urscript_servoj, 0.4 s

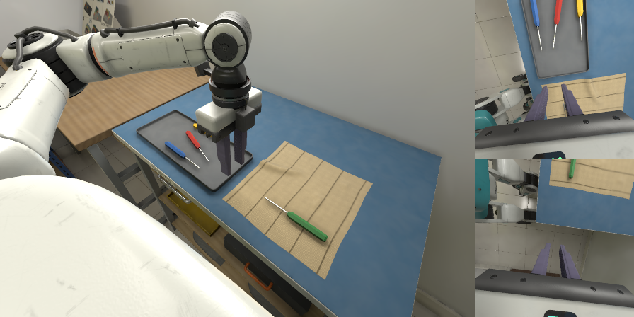R joints 115 56 -95 125 -70 94 -16, 347 -212 938, 0 1 -100, 100 -7 0, 24. L joints 93 60 -82 120 97 -98 -34, 385 248 887, 0 -1 -100, 100 -8 0, 35. Torso joints 263. Base. Camera 135 48 1234, 56 41 -72, 60 -80 0
servoj([2.0022, 0.9795, -1.6600, 2.1848, -1.2191, 1.6434, -0.2879]) # right
rq_move(207) # right
servoj([1.6271, 1.0412, -1.4359, 2.0930, 1.6920, -1.7093, -0.5915]) # left
rq_move(184) # left
set_torso([0.263])
set_base([0.000, 0.000, 0.0000])

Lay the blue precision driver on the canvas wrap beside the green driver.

servoj([2.0037, 0.9781, -1.6594, 2.1843, -1.2179, 1.6453, -0.2868]) # right
servoj([1.6394, 1.3034, -1.4515, 2.0189, 1.6722, -1.7334, -0.9377]) # left
